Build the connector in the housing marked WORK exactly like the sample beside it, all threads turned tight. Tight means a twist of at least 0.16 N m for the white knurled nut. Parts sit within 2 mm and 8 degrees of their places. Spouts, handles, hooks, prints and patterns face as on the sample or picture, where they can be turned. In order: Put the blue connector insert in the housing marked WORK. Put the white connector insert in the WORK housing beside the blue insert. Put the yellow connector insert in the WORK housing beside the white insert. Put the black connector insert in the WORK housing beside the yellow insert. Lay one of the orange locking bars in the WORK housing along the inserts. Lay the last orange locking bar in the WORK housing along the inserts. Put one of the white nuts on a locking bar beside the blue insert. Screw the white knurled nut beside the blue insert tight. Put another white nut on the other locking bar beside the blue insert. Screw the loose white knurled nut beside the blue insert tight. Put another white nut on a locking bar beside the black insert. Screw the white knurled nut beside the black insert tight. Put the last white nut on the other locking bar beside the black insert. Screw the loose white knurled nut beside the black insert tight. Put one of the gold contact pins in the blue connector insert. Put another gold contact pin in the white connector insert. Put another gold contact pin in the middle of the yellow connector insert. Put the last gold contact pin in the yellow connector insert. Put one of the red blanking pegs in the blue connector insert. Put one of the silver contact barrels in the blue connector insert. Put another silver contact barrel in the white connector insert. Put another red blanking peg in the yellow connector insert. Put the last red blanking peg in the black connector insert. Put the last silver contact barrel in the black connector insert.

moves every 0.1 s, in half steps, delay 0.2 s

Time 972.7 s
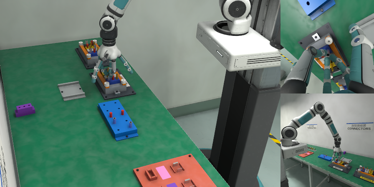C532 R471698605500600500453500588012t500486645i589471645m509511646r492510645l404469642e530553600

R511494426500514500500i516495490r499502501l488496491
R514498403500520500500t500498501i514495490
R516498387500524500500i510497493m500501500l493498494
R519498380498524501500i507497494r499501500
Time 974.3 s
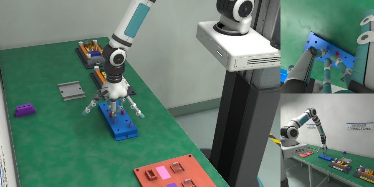C532 R481703533500600500503500600016t500484647i613463629m509513646r490513646l391465633e535557561

hold
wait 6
R501498504
hold
hold
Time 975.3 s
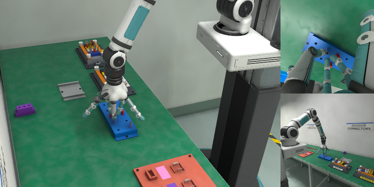C532 R481704533500600500503500600016t500484647i613463629m509513646r490513646l391465633e534558560

R501498502
hold
Rt500498500m501502500r499502500
R501502502
R501508502500502500500t500498500
R501514502
R501518502
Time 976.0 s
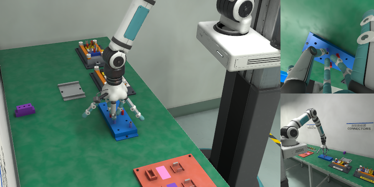C532 R481705533500600500503500600019t500483647i613463629m510514646r490514646l391465633e534559560

R501514502
R501508502
hold
hold
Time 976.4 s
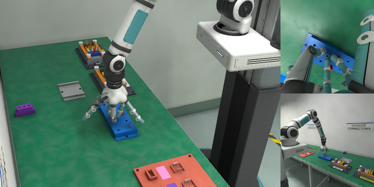C532 R481708533500600500504500600021t500482647i613463629m510515646r489515646l391465633e532561559

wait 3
Rt500504500m498497500r501498500
Rt500505500m498496500r502497500
Rt500505500m497496500r502497500
Rt500505500m497496500r502496500
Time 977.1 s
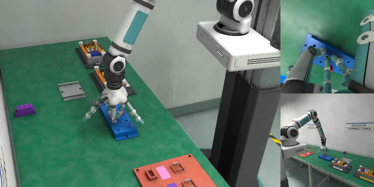C532 R481709533500600500504500600018t500484647i613463629m510514647r490514646l391465633e532562559

Rt500505500m497496500r503496500
Rt500505500m497496500
Rt500500499m500500499
Rt500512492i498501502m493490493r506492494l497499497
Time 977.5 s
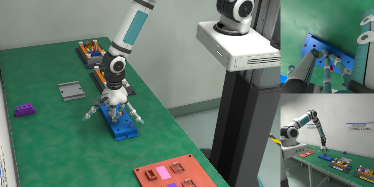C532 R481709533500600500504500600009t500489647i613463629m507511647r492511647l391465633e532562559

Rt500524483i495502505m487482485r512483486l500499500
Rt500531475i494502505m483476478r516478479l503501503
R501496502t500530476i494502505r516479480l505502504
R501490502t500529477i494502505r516479481l506502505
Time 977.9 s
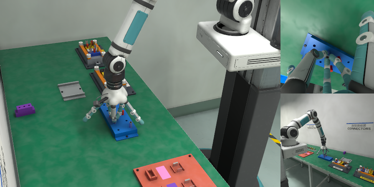C532 R481709533500600500504500600006t500491646i610464632m507510646r493509646l392465634e532562559

R501476504i494502505l505502504
R502458506i494502504l505502504
R501442514i494502504r516480481l503501502
R500430530i494502504
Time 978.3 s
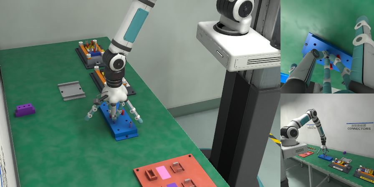C532 R481706533500600500504500600005t500491646i603467638m506509646r493509646l398467638e533560560

R497430552t500528477i493502504
R496440581
R495460602
R493478616i497501502
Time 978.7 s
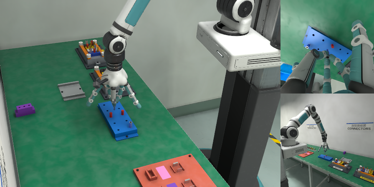C532 R480691542500600500504500600005t500491646i595469642m506509646r493509646l403469642e538550566

R492492624
R493496626
R496498626
R495498628i500500499
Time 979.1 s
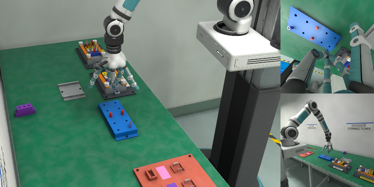C532 R478687567500600500504500600005t500491646i592470644m506509646r493509646l403469642e540544579

R495500625
R494500620
R494500610t500528478i498501501
R495502595
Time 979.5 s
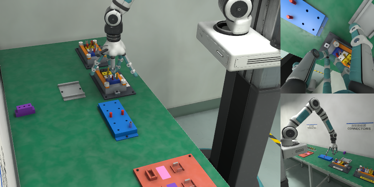C532 R477687595500600499504501600005t500491646i591470644m506509646r493509646l403469642e539543593

R496510574
R499524551
R500530533
R501528517
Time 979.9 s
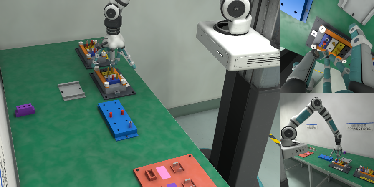C532 R475689614500600500504500600005t500491646i589471645m506509646r493509646l403469642e537546603

R502520506
R503510500
R502502499
R502500499
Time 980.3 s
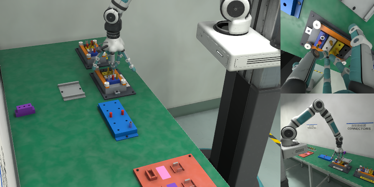C532 R475695617500600500504500600005t500491646i589471645m506509646r493509646l403469642e534550606

Rm483476478r517480481
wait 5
R502498499
hold
hold
hold
R502500499
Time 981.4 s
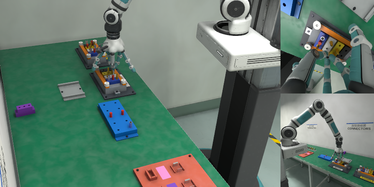C532 R475696617500600500504500600005t500491646i589471645m507509646r494509646l403469642e533550606

R503502498
R502504499
R503506500
R503508500
R501508502
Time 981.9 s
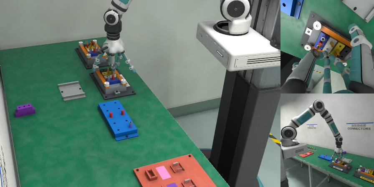C532 R475696616500600500504500600005t500491646i589471645m507509646r494509646l403469642e533550606

R500504500
R502502499
hold
R503504500t501527479r517480481
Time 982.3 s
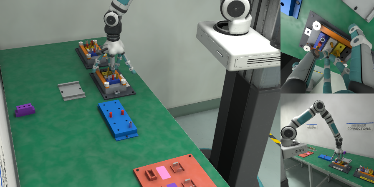C532 R475698616500600500504500600005t500491646i589471645m507509646r494509645l403469642e532551606

hold
R503502500
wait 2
R503508500
R504512499
R504516499
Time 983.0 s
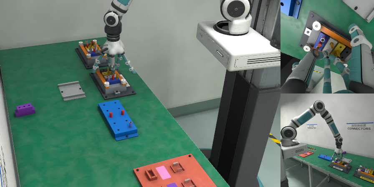C532 R475698616500600500504500600005t500491646i589471645m507509646r494509645l403469642e532551606

R506518501
R506520501
R506522498
R506522498
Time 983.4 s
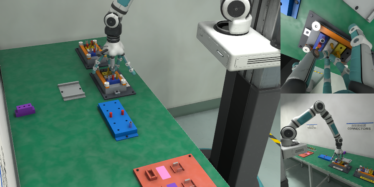C532 R475700616500600500504500600005t500491646i589471645m507509646r494509645l403469642e531552606

R506520501
R506516501
Rt500529477m484477480r515479481
hold
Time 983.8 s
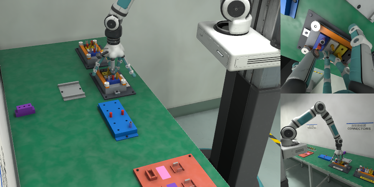C532 R475702616500600500504500600005t500491646i589471645m506509646r494509645l403468642e530554606

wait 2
R504508499t500516490m491488491r508489492l499500499
R503502500t500499500m500499500r501500500l499500500
R503502500m501500500r500501500
hold
Rt500500499m500500499r500500499
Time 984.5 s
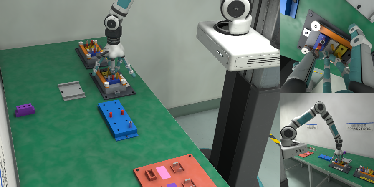C532 R475702616500600500504500600006t500490646i589471645m507510646r493509646l404469643e530554606

R503500500t500499499i502499499m500501499r499500499
R503494500t500497499m501502499r498502499
R503486500t500497500r498502500
R503470498l501500501
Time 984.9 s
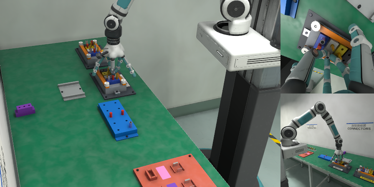C532 R475702616500600500504500600010t500488646i589471645m508511646r492510645l402469641e530554606

R504458495500498500500t500500501r500500501
R506460478t500499501i509497495m500500501l494498495
R510472460500496500500i515495491r501500501l489496492
R514484433500494500500i515495490m500500501r500501501l491497493
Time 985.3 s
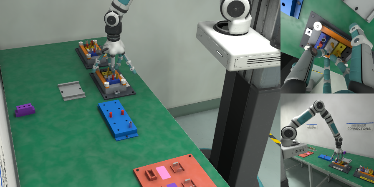C532 R475696616500600500503500600014t500485646i591471644m509512646r490512645l402468641e533550605

R519494410500492500500t500499500i512496491l490497492
R520498391498490501500i509497493
R524500383498490501500t500499500i506498495l495498495
R524498381500490500500i504499497
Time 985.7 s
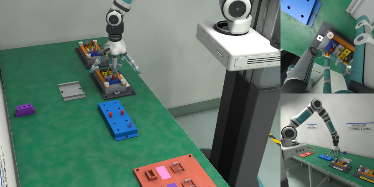C532 R478692602500600501499499600015t500485646i606466635m509513647r491512646l392465634e536546598

R523498382499490498500
R524502386497490500500m500501500
R523506392498490501500l498499498
R521518406500490500500i501499499
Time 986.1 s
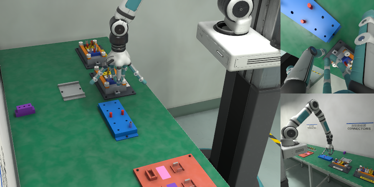C532 R483692575500600501491499600016t500484646i612464630m509513647r491513647l391464632e538544584

R516532422499492498500
R510540444497496500500l496499496
R508540464497496500500i501500499
R505532484
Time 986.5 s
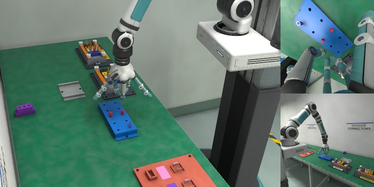C532 R488697554500600501484499599016t500484646i612463630m509513647r491513647l391464633e538547572

R504524495
R503514500
R501506502i502499498
hold
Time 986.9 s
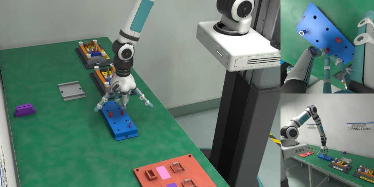C532 R489704548500600500482500598016t500484646i611464631m509513647r491513647l391464633e535553568

hold
Ri501500499
hold
hold
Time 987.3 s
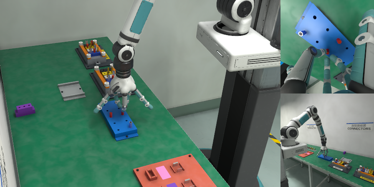C532 R489705548500600500482500598016t500484646i612464630m509513647r491513647l391464633e534554567

hold
hold
R501498504
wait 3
R501502502t500498500m501501500r499502500
R500508503
R500516503t500499500
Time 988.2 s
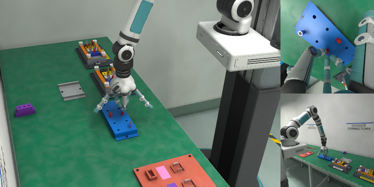C532 R489705549500600500482500598016t500484646i612464630m509513647r491513647l391464633e534553568

R501520502
R501514502
R501506502
hold
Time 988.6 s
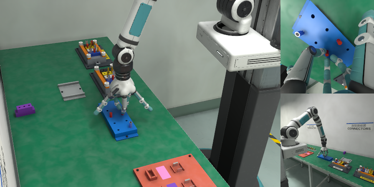C532 R488709549500600500482500598019t500482646i612464630m510514647r490514647l391464633e533556567

hold
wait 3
Rt500503500m498497500r502497500
Rt500505500m497495500r503496500
Rr503496500
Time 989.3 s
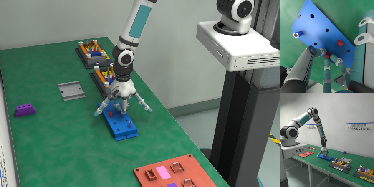C532 R488710549500600500482500598019t500482646i612464630m510514647r490514647l391464633e532557567

Rt500505500m497495500r503496500
Rt500505500m496495500r503496500
Rt500499500m499499499r503495500
Rt500506496i499500500m495494495r504494496l497499497
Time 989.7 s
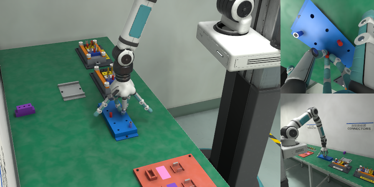C532 R488710549500600500482500598009t500488647i612464630m507510648r492510647l391464633e532557567

Rt500519487i497501502m489485488r511486488l499500499
Rt500528479i495502505m485480482r515481481l502501502
Rt500523484i494502505m488484486r512485486l505502504
Rt500521485i495502504m488484487r512485487l506502504
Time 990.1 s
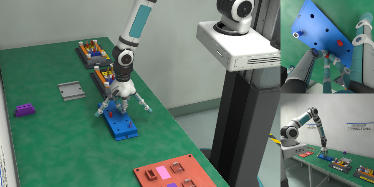C532 R488710549500600500482500598006t500488646i608465634m506508646r493508647l392465633e532557567

R502492503i495501504l505502504
R501480504i495501503l506502504
R501462504l506502504
R497444510500496500500i498501501l504501503
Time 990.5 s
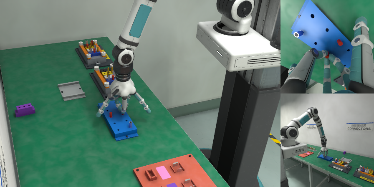C532 R489709549500600500482500598005t500489646i603467638m506508646r494508646l398467638e532556567

R494430522500492500500l504501502
R488428544500488500500
R481432567500480500500l501500500
R474448588500472500500t500522484m487483486r513484486l502501501
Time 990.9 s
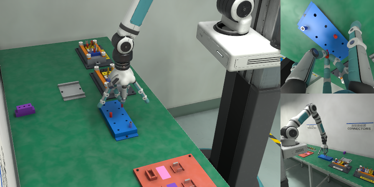C532 R487696552500600500478500598005t500489646i595469643m506508646r494508646l404469642e538549570

R468466603500466500500t500525482m486481484r514482484l504501502
R464482611500464500500t500527479m484479481r516480481
R465492615502462499500t500529477m484478480r516479480
R465498615503462500500l502501501
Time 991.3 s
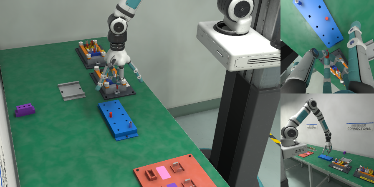C532 R481686572500600499457501590005t500489646i595469643m506508646r494508646l407470643e541542582

R465500615501462502500l502501501
R465498612501464502500
R469500607501466502500
R472504595500468500500
